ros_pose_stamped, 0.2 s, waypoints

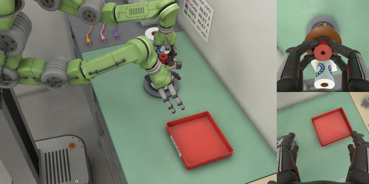R 607 -331 236, 53 -13 -84, -25 -97 0, 126, tips 18 -74 147, 18 74 147, -18 74 147, -18 -74 147. L 643 -68 180, 0 0 -100, -98 20 0, 18, tips 20 17 145, 18 -17 145, -18 -20 146, -18 19 146. Base. Camera 271 -1090 1128, 17 66 -73, 97 -24 0
right_pose: {position: {x: 0.6074, y: -0.3311, z: 0.2365}, orientation: {x: 0.951, y: -0.119, z: 0.285, w: 0.034}}
right_gripper: {position: 0.1261}
right_thumb: {thumb_x: 0.0184, thumb_y: -0.0739, thumb_z: 0.1467}
right_index: {index_x: 0.0184, index_y: 0.0737, index_z: 0.1467}
right_middle: {middle_x: -0.0184, middle_y: 0.0737, middle_z: 0.1467}
right_ring: {ring_x: -0.0184, ring_y: -0.0737, ring_z: 0.1467}
left_pose: {position: {x: 0.6430, y: -0.0679, z: 0.1795}, orientation: {x: 0.632, y: -0.775, z: 0.000, w: 0.000}}
left_gripper: {position: 0.0176}
left_thumb: {thumb_x: 0.0196, thumb_y: 0.0169, thumb_z: 0.1451}
left_index: {index_x: 0.0184, index_y: -0.0167, index_z: 0.1451}
left_middle: {middle_x: -0.0184, middle_y: -0.0195, middle_z: 0.1457}
left_ring: {ring_x: -0.0184, ring_y: 0.0191, ring_z: 0.1457}
base: {forward: 0.0000, left: 0.0000, turn_left: 0.000}

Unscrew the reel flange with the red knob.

right_pose: {position: {x: 0.6071, y: -0.3309, z: 0.2366}, orientation: {x: 0.950, y: -0.119, z: 0.285, w: 0.035}}
right_thumb: {thumb_x: 0.0184, thumb_y: -0.0738, thumb_z: 0.1467}
right_index: {index_x: 0.0184, index_y: 0.0736, index_z: 0.1467}
right_middle: {middle_x: -0.0184, middle_y: 0.0736, middle_z: 0.1467}
right_ring: {ring_x: -0.0184, ring_y: -0.0736, ring_z: 0.1467}
left_pose: {position: {x: 0.6435, y: -0.0672, z: 0.1805}, orientation: {x: 0.626, y: -0.780, z: -0.001, w: 0.000}}
left_gripper: {position: 0.0160}
left_thumb: {thumb_x: 0.0186, thumb_y: 0.0235, thumb_z: 0.1451}
left_index: {index_x: 0.0184, index_y: -0.0213, index_z: 0.1446}
left_middle: {middle_x: -0.0184, middle_y: -0.0215, middle_z: 0.1443}
left_ring: {ring_x: -0.0184, ring_y: 0.0211, ring_z: 0.1442}
base: {forward: -0.0001, left: 0.0000, turn_left: 0.000}
